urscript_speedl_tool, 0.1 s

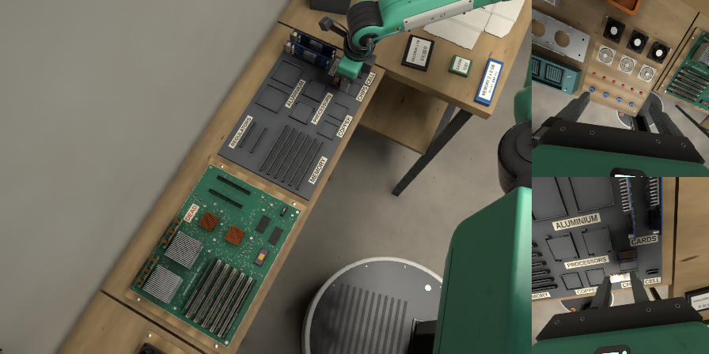R 203 941 607, 0 100 -1, 48 0 88, 35. L -171 757 -196, 0 100 0, 27 0 96, 110. Base. Camera 981, 0 94 35, 100 0 0

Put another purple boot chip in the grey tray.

speedl(in_tool([0.004, 0.041, 0.059, 0.00, 0.00, 0.00]), a=5) # right
rq_move(255) # right
speedl(in_tool([0.001, 0.004, -0.001, 0.00, 0.00, 0.00]), a=5) # left
rq_move(0) # left
set_base([0.000, 0.000, 0.00])
